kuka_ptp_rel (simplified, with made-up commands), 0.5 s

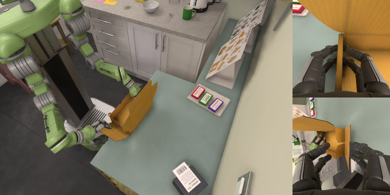R joints 28 -11 92 28 103 -139 141, 535 -231 134, 26 68 -68, -4 -70 -71, 56, tips 19 -36 146, 18 36 147, -18 34 146, -18 -36 147. L joints -15 -28 64 74 9 -74 123, 606 99 33, 75 -3 -66, -5 -100 -2, 2, tips 18 8 146, 18 -11 146, -18 -11 146, -18 8 145. Torso joints 584. Base. Camera 940 -464 976, -31 50 -81, 88 48 -4

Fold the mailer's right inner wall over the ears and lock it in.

R: PTP_REL {A1 7.05, A2 21.31, A3 -16.62, A4 -14.89, A5 5.33, A6 -6.33, A7 -6.28}
R: GRIP(56.4)
L: PTP_REL {A1 0.07, A2 -0.21, A3 0.05, A4 0.21, A5 0.08, A6 0.02, A7 -0.07}
L: GRIP(0.0)
